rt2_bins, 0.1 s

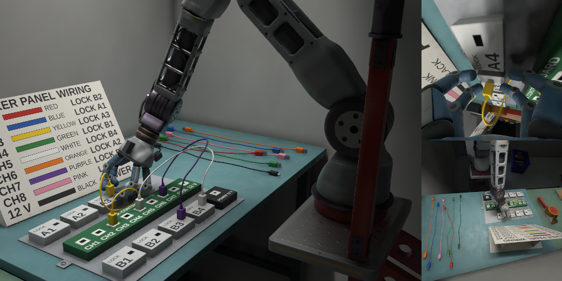R 840 157 24, 27 46 -85, -96 14 -23, 47, tips 18 -30 130, 18 32 130, -18 23 145, -18 -25 147. Base. Camera 50 986 533, 50 -81 -31, -85 -53 1

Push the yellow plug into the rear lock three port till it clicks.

0 128 128 128 128 128 128 162 128 128 128 128 128 128 128 131 129 128 129 128 128 128 128
